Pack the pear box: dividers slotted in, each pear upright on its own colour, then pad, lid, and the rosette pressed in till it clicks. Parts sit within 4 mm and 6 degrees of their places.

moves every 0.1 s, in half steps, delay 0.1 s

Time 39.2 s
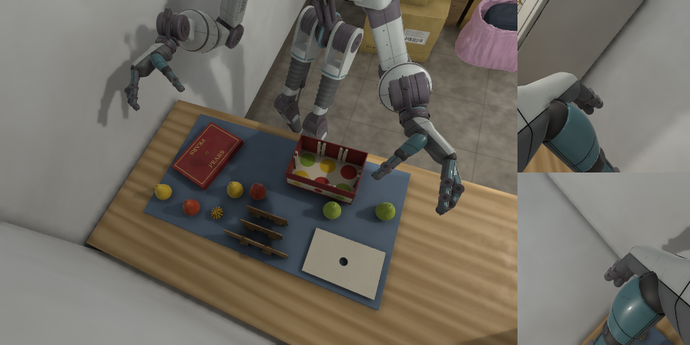C563 R402658392532528409406496466119t521486652i530630654m506630655e436721534 L562656305442526423423511562119t521513652i530370654m506370654e602720447

hold
B499502501
B498506504
B496513508
B494519512
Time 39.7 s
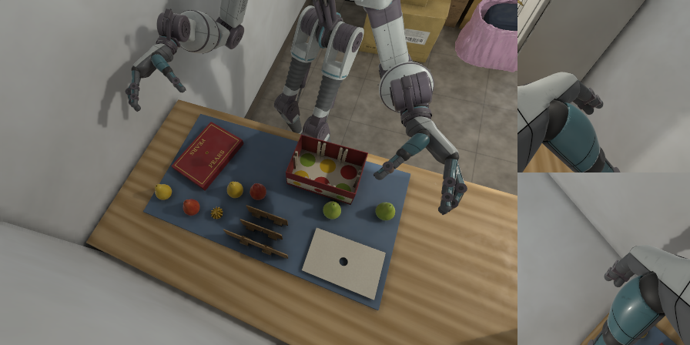C563 R404658391533527410406496465119t521486652i530630654m506630655e437721533 L564655305442526423422512562119t521513652i530370654m506370654e603720447

B492525516
B490530519
B489534521
B488536523
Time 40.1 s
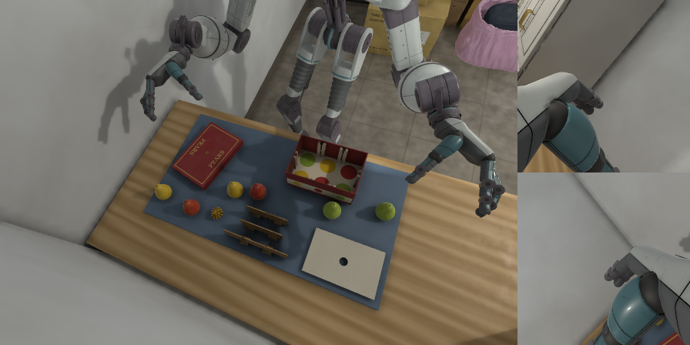C563 R420658380537527411408496461119t521486652i530630654m506630655e445721525 L584656301446526420419511558119t521513652i530370654m506370654e614720446

B488536523
B488536523
B488535522
B489532521
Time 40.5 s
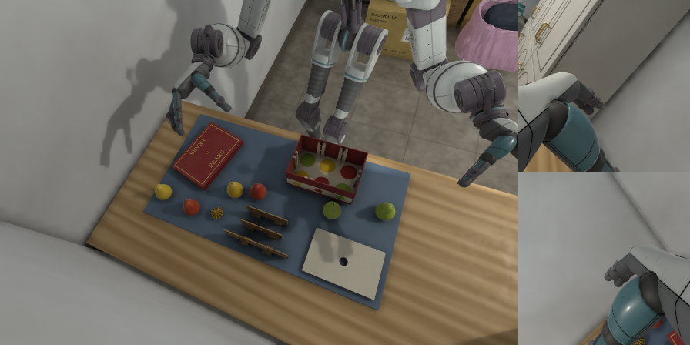C563 R442658366543528414411496455119t521486652i530630654m506630655e457721512 L611656299451526417416511553119t521513652i530370654m506370654e632720445

B491528518
B493523515
B494517511
B496511507
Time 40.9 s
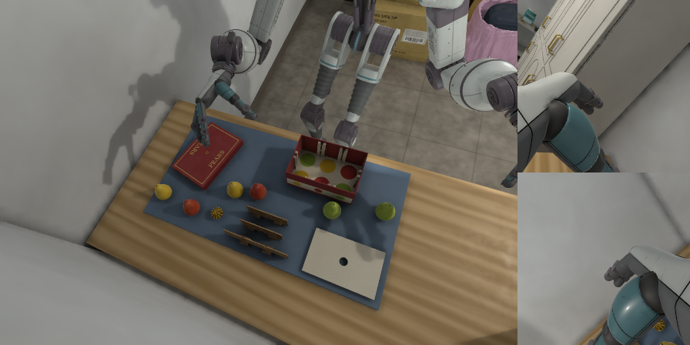C563 R460658357547528416413496450119t521486652i530630654m506630655e468721503 L632656298455526414413511548119t521513652i530370654m506370654e646720445

hold
hold
hold
hold
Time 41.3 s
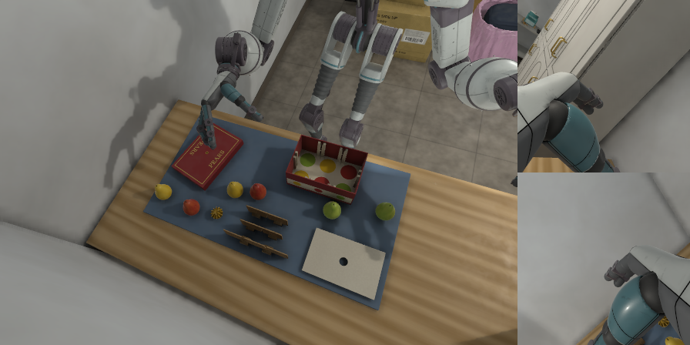C563 R462658356547528416414496450119t521486652i530630654m506630655e471721501 L635656299456526414413511548119t521513652i530370654m506370654e649720446

hold
hold
hold
hold
